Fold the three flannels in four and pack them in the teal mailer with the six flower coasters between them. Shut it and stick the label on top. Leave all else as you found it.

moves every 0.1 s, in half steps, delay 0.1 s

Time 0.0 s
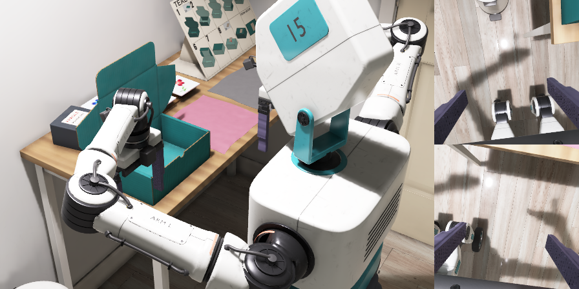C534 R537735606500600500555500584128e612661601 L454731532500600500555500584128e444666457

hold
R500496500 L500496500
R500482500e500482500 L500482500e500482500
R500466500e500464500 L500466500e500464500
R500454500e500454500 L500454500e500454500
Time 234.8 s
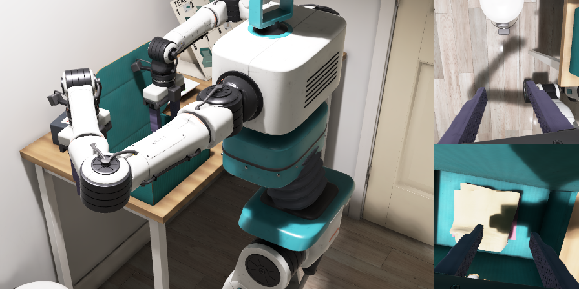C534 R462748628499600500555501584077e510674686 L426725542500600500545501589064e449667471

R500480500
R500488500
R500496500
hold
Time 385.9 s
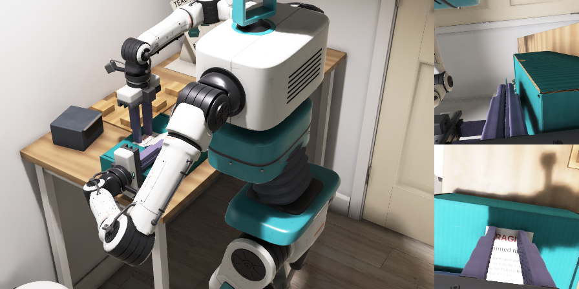C534 R446747624500600500556500583035e493674682 L463742610556501583503600496000e453717488

R500512500
R500500500 L500500500
hold
hold
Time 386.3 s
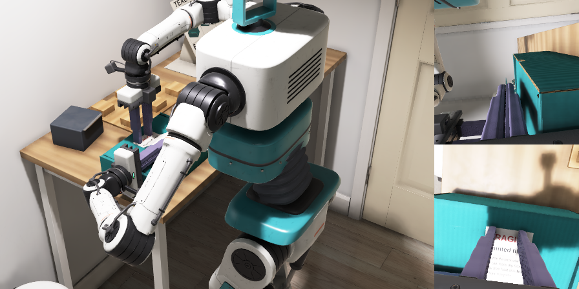C534 R446748624500600500556500583035e493674682 L463742610556501583504600496000e453718489

hold
hold
hold
R502500499 L500500500495500495500
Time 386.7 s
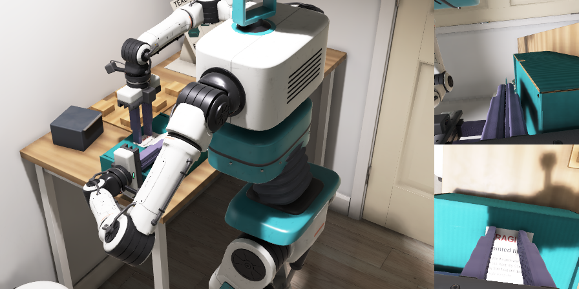C534 R446748624500600500556500583035e493674682 L463742610556501583503600496000e453718489

R505500497 L500500500493500488500
R507500496 L498498501490498483500
R510500494502500500500 L498498501486498480500
R510500494 L500498500484500480500
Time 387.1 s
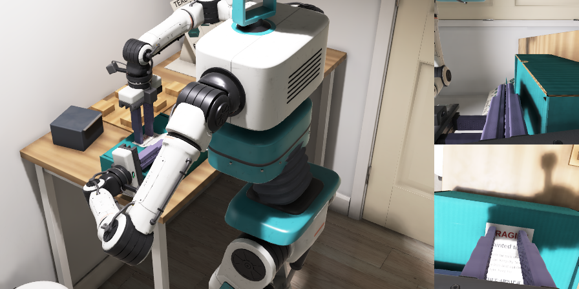C534 R447748624500600500556500583035e493674683 L463742610556501583513599490000e453717488

R510500494 L500500500485500478500
R508500494 L498498501485500478500
R508500494 L498498501486498480500
R508500494 L500500500488498483500
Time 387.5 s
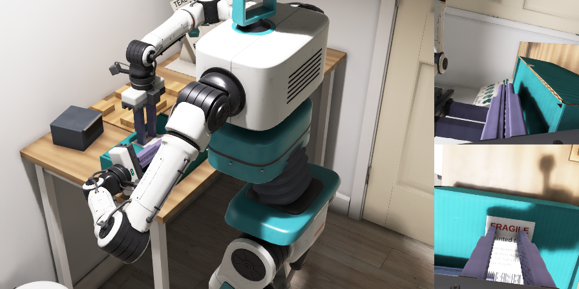C534 R449748622500600501556500583035e493674682 L462741610556502583529593478000e451715488

R507500496 L500500500491500486500
L498500500496500493500
hold
hold
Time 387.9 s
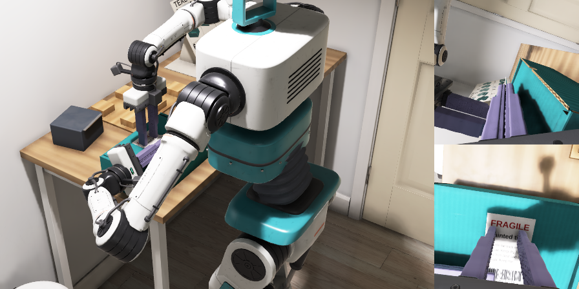C534 R450747622499600501556500583035e493673682 L463741610556502583537589473000e450714488

hold
R502504500
R502506500
R502510500
R500512500
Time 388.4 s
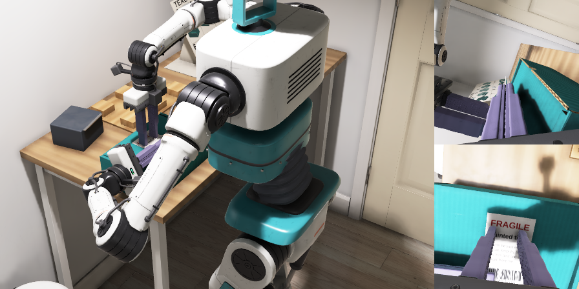C534 R450748622499600501556500583035e493674682 L463741610556502583537589473000e450714488

R500500500 L500500500500500500500
hold
hold
hold
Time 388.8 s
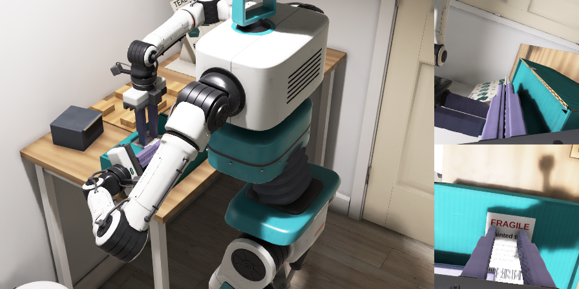C534 R450747621500600501556500583035e493674682 L462742610556502583537589473000e450714488

hold
L500500500
hold
R505500497 L500500500496500493500
R510500494 L498500501493500488500
R514500491 L498498501490500483500
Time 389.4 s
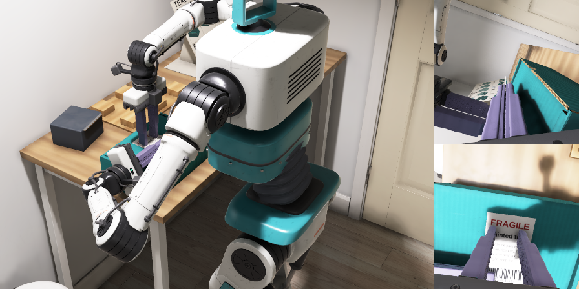C534 R450747621500600501556500583035e493674682 L463742610556502583538588472000e450714488

R517502490 L497498503488500483500
R517504490499500498500 L495498503490498483500
R514504491 L495498503491498486500
R510504492
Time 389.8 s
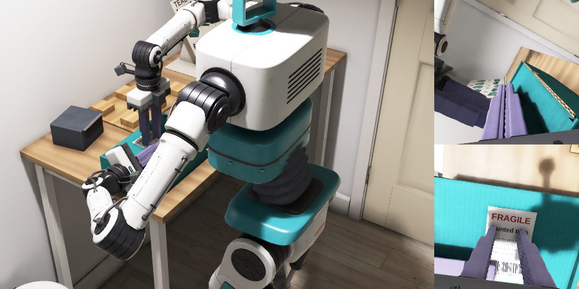C534 R453747620499600500556500583035e493673683 L463741610556501583550579464000e448713489

hold
hold
hold
R505506497
